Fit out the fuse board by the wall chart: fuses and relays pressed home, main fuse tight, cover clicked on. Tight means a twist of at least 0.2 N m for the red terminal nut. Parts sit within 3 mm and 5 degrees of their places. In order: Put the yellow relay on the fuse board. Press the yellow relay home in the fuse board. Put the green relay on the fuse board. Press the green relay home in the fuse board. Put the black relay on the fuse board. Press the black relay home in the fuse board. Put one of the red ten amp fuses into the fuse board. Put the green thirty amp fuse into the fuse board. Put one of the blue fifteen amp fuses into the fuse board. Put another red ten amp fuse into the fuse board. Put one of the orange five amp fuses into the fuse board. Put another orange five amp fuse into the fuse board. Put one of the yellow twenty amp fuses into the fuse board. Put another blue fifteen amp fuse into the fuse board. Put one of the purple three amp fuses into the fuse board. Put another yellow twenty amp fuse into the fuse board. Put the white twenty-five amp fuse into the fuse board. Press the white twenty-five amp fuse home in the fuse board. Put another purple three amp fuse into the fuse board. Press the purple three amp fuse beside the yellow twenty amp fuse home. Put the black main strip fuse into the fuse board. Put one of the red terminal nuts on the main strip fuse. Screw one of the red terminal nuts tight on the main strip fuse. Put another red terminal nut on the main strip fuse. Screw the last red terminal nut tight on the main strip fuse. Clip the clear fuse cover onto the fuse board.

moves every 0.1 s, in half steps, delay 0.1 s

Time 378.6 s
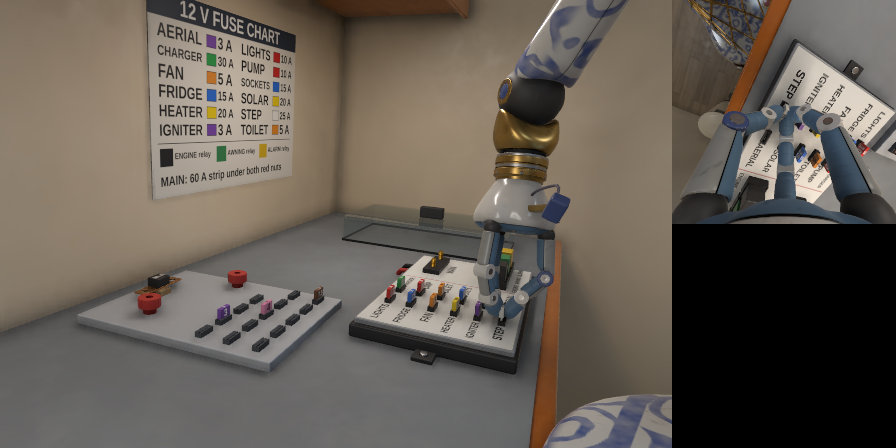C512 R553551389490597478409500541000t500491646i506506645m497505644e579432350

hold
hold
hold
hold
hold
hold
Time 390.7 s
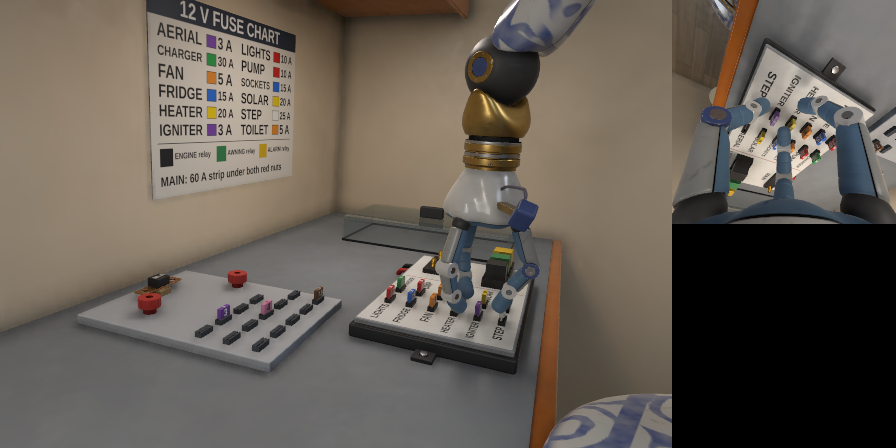C512 R544547386500600502409499541037t500473647i523513647m477513647e578428337

R500502500
R502506500
R502510502
R503512503
R502510502
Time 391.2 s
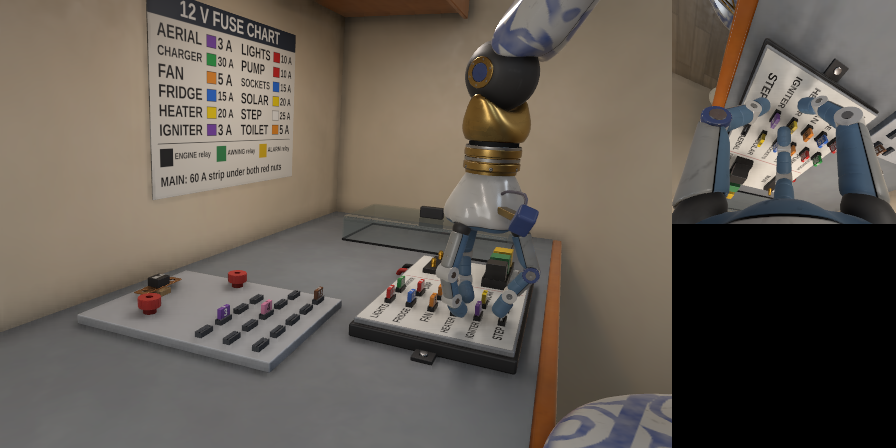C512 R544549386500600501409499541037t500473647i523513647m477513647e578429338

hold
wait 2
R502500502
R503500505
R503498507
R503498507
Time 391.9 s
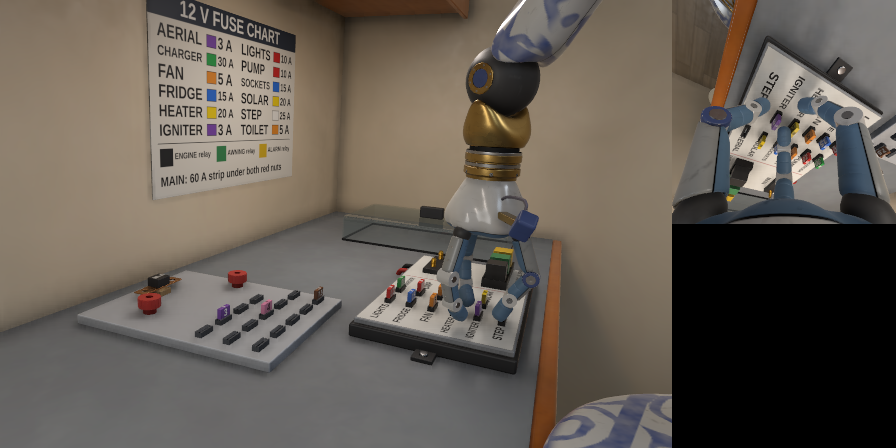C512 R545550387500600501409499541037t500473647i523513647m477513647e577429339

R503500505
R503500507
R504500509t500499500
R504500509
R506500511
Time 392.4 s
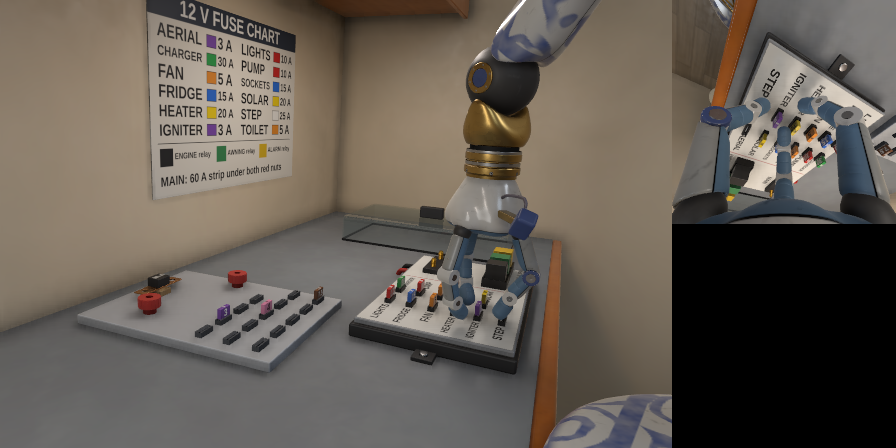C512 R545550388500600501409500542037t500474647i523513647m477513647e577429340

R505500513
hold
hold
R505500513502496500500t500498500
hold
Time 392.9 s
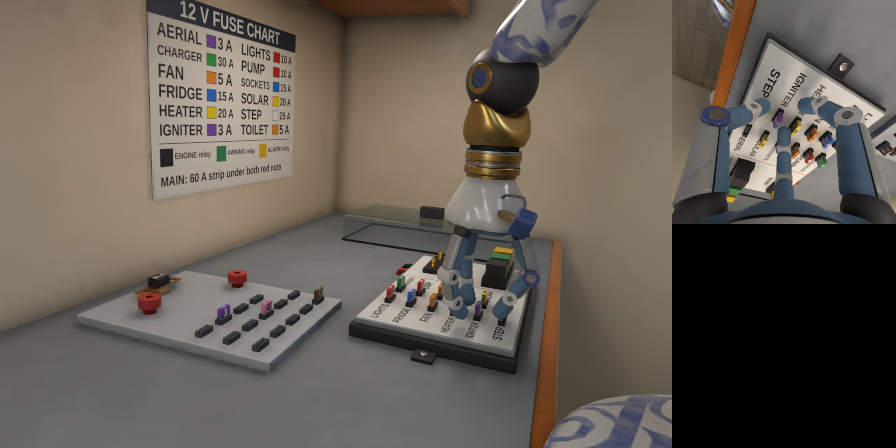C512 R545550388500600500410500543037t500474646i523513647m477513647e577429340

hold
hold
R504498509t500497501
R501498504
R500496500
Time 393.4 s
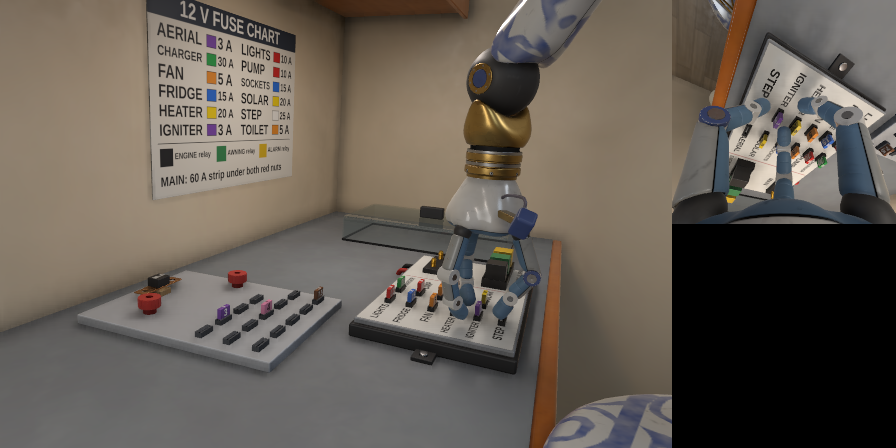C512 R545550388499600500410499543037t500473646i523513647m477513647e577429340

R500494498t500498501
R502494500t500498501
R502492500
R501494504
R503496507
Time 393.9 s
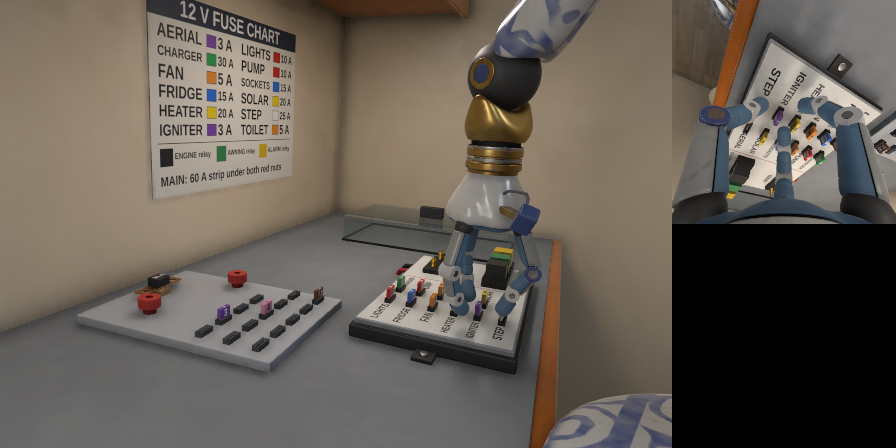C512 R545548388500600501409499541039t500471647i523513647m477513647e578429339

R504498509t500501500
R506498511
R505498513
R505500515
hold
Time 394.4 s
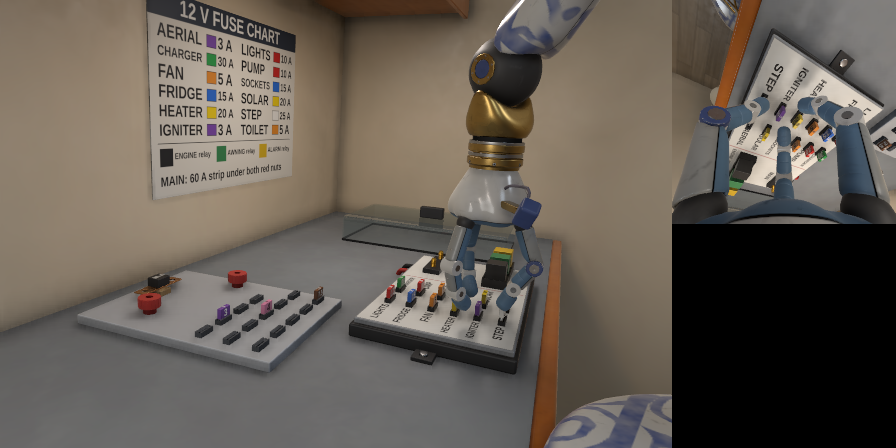C512 R546547389500600501409500542038t500472647i523513647m477513647e578429339

Rt500501500
hold
hold
hold
hold
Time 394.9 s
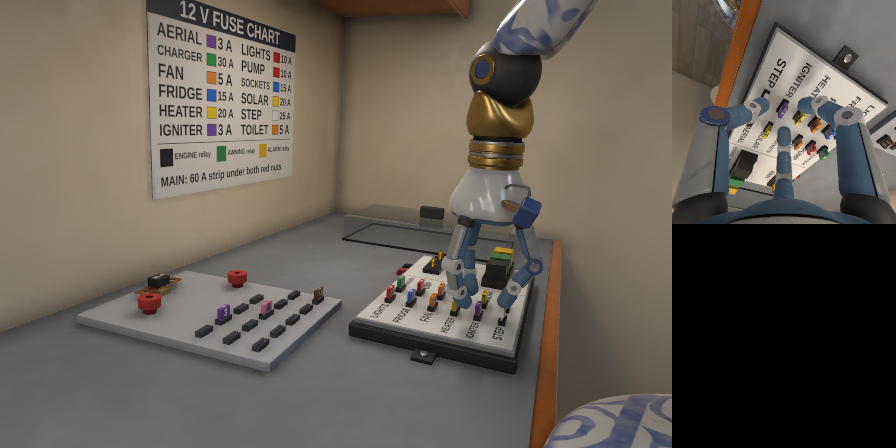C512 R546547390500600501409500541038t500472647i523513647m477513647e578429339

hold
Rt500502500
hold
hold
hold
R498500500500500502500
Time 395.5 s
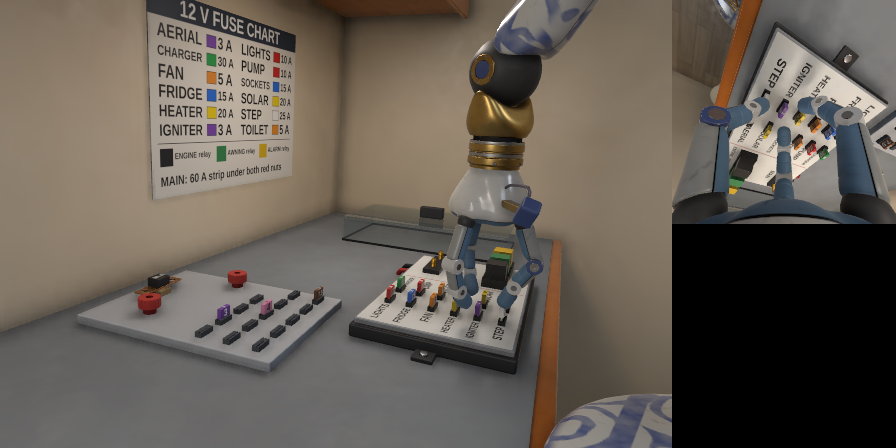C512 R547547390500600501409500541038t500473647i523513647m477513647e578429339

R498498500497500503500
R497498497493500505500
R497498495489500506500
R497498493487500505500t500503499
R497500495486500507500
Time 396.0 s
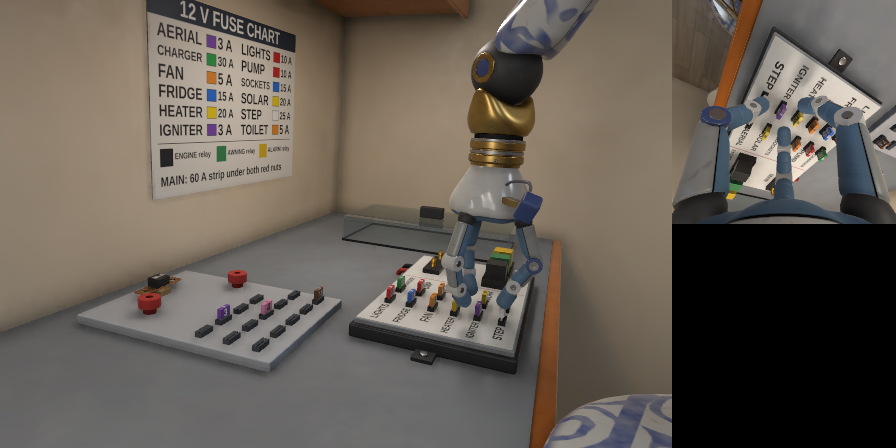C512 R546547389497600496409499541038t500472647i523513647m477513647e578429340

R497500495486500507500
R497500495486500507500t500503499
R495500493487500505500t500501499
R497500493487500505500t500499500
R499502496489500506500t500498500
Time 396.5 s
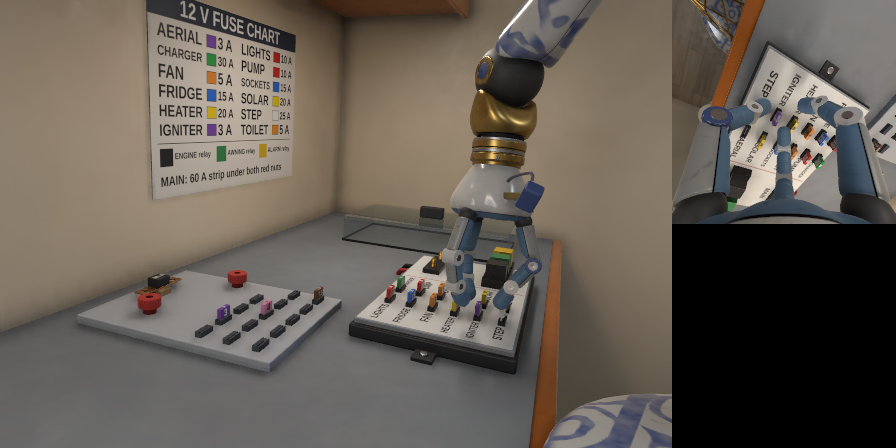C512 R545547387492598483409499541036t500475646i523513647m477513647e578430344

R498508500493500505500
R500512500
R500514500
hold
hold
